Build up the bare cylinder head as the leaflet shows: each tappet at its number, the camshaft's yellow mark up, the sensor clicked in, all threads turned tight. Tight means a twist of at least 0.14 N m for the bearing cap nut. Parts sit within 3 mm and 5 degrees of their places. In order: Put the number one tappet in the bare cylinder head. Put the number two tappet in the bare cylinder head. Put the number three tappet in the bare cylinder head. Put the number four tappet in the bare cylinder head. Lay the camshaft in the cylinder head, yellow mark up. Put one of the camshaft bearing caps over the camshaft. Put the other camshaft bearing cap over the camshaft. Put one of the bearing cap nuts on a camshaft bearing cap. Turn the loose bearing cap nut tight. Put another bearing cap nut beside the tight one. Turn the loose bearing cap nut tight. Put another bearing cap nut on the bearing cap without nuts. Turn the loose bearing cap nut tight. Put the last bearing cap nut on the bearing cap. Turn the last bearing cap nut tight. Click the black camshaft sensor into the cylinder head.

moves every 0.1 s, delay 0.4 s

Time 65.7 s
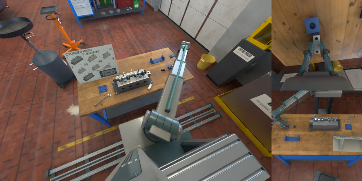C560 R608681441500600500479500598020e598625419 E480560

R445480473500472500500
R444482473500471500500
R443483473499472500500
R443482473499472501500
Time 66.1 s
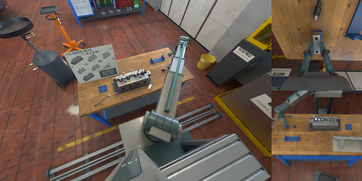C560 R594668435500600500454500589020e587613413 E480560

R443482473499472501500
R444483473500472501500
R443483473500472500500
R443483473500472500500
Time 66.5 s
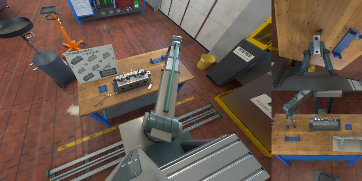C560 R574661425501600500427500568020e569607402 E480560

R443483473500472500500
R444483472500472501500
R444483472500472501500
R443483473499472501500
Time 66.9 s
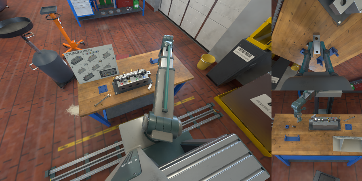C560 R554655416501600500408501539020e552602393 E480560

R443483473499472501500
R444484474499472500500
R447487475500475500500
R452491477500479501500
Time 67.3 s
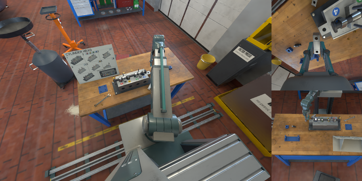C560 R534649406500600501400500505020e535597382 E480560

R463499482500486501500
R474505487
R486506494
hold
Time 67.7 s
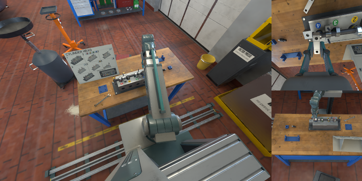C560 R515643397501600500404501473020e519593374 E480560

hold
R500500500
hold
hold
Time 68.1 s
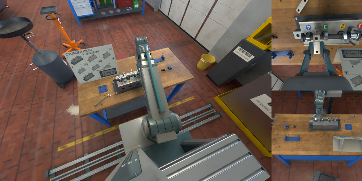C560 R506644393500600500407500464020e510594369 E480560

R500502500
R500504500
R500506500
R500506500
R500506500
R500506500
R500507500
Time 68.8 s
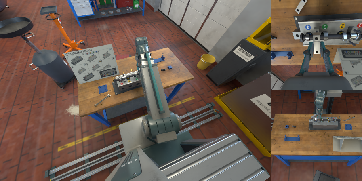C560 R506645393500600500407500464020e510594369 E480560

R500507500
R500507500
R500506500
R500506500
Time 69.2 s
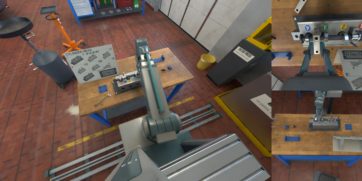C560 R506648393500600500407500464020e510596369 E480560

R500506500
R500507500
R500507500
R500507500
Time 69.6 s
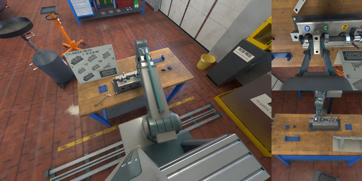C560 R506650393500600500407500464020e510598368 E480560

R500506500
R500506500
R500506500
hold
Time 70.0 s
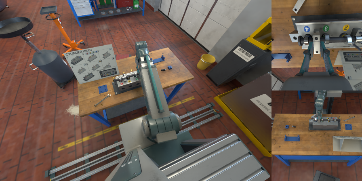C560 R506653393500600500407500464020e510600368 E480560

hold
R500501500
R500500500500500500510
hold
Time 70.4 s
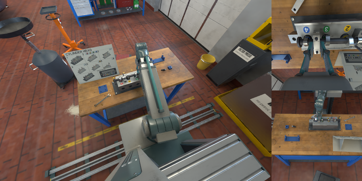C560 R506655393500600500407500464020e510602368 E480560

hold
hold
R500498500
R500490500
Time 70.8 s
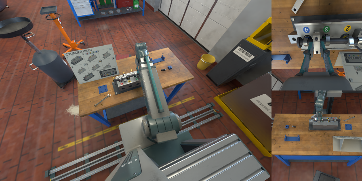C560 R506655393500600500407500464022e510602369 E480560

R500481500
R500474500
R500474500
R500482500
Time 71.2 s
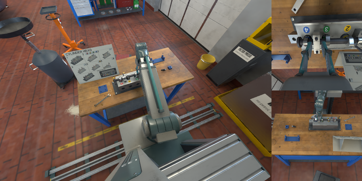C560 R506654393500600500407500464030e510602369 E480560

hold
hold
R500500500
hold
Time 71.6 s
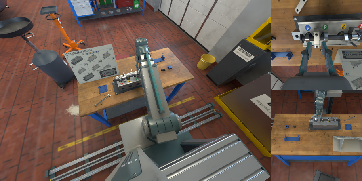C560 R506646393500600500407500464030e510596369 E480560

hold
B500496500
B500488500
R501500500 B500478500
B500469500
B501461499
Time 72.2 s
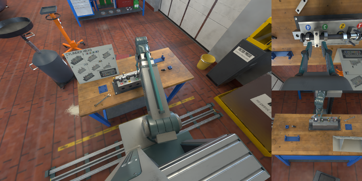C560 R506645393500600500407500464030e510594369 E480560

B501454499
B500448499
B500442500
B501437500
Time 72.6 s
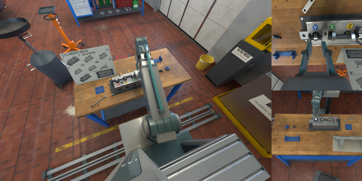C560 R510645392500600500406500465030e513595368 E480560

B501433500
B501431499
B501429499
B501429499
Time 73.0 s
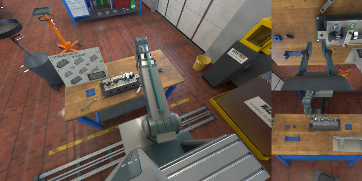C560 R510648394500600500407500464030e512598369 E480560

B501429499
B501431499
B501434500
B501438500
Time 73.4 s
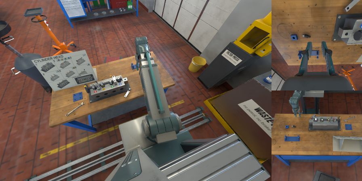C560 R512647392500600500407500464030e513596367 E480560

B501443499
B501449499
B501456500
B501463500
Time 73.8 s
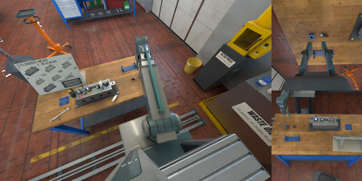C561 R513646391500600500406500465030e514595366 E480560

B500471500
B500480500
B500489500
hold
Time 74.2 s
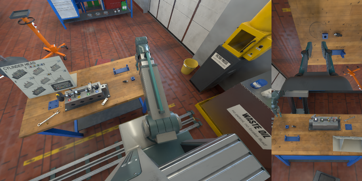C560 R510648395500600500407500464030e513597370 E480560

hold
hold
hold
hold
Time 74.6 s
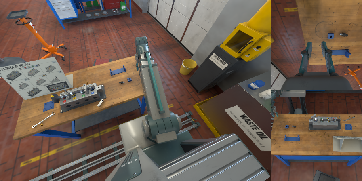C560 R510647394500600500407500464030e514596370 E480560

hold
hold
E506500
E528500
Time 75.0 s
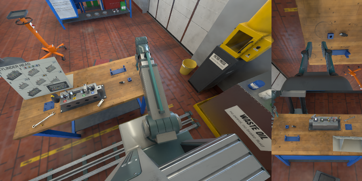C560 R510648391500600500407500464030e515597368 E480560

E560500
E594500
E618500
E628500
E621500
E597500
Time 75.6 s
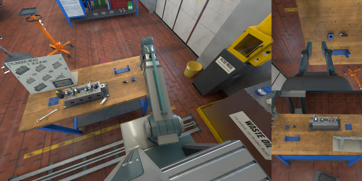C560 R519648391500600500405500470030e522597367 E486560

E562500
hold
hold
hold
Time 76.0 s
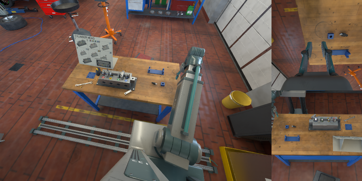C560 R589648367500600500402500517030e581597345 E515560

hold
hold
hold
R482496503500502500508
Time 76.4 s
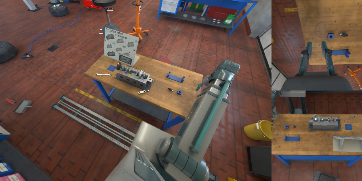C559 R620647343500600500410500544030e606596323 E527560

R464493507500505500500
R446498510500510500500
R439506511500513500500
R436513511500515500500
R435516512500515500500
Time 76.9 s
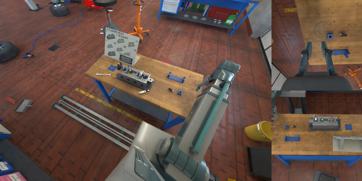C559 R618646342500600500411500545031e606596323 E527560

R436517516500515501500
R437518520501516501500
R437517522501516501500
R436517520501516501500
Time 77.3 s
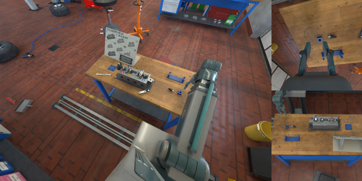C559 R597648346501600499419501559038e589597324 E527560

R435517516500516501500
R435517513500516501500
R434517509500515501500
R434517506501515501500
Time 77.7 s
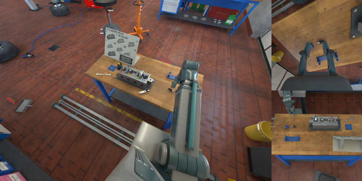C559 R574654353501600500431501573038e571602328 E527560

R434517504501516501500
R434518503500516501500
R434518505500516501500
R437520508500515501500
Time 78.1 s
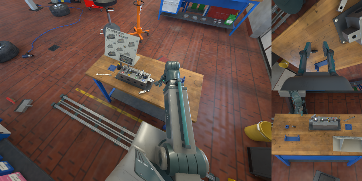C559 R551660357501600499446501584038e553607332 E527560

R446522509500512501500
R457524508500507501500
R474517505500504501500
R488509503
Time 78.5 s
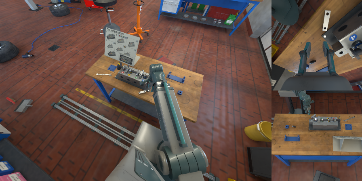C559 R528666358501600500463501593038e534611334 E527560

hold
hold
hold
R500515501
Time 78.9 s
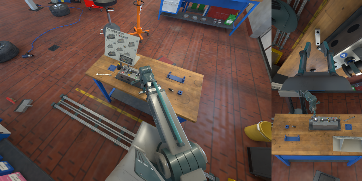C559 R515674361500600499472501596038e521617337 E527560

R500529501
R500534501
R500528501
R500517501
R500509500
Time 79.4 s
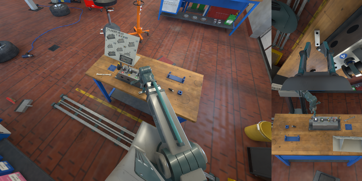C559 R514675361500600500472500596038e521619337 E527560

hold
R500501500
R500501500500500500472
hold
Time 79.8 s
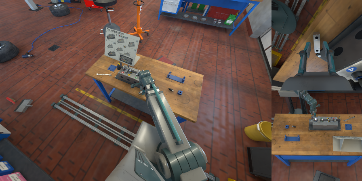C559 R514685361500600499472501596038e521627337 E527560

R500500500
hold
hold
hold
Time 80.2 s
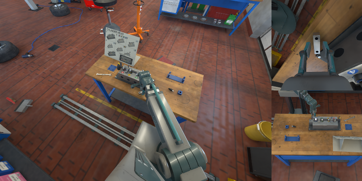C559 R514686361500600500472500596038e521628337 E527560

hold
hold
R500482500501498500500
R500463500501496500500
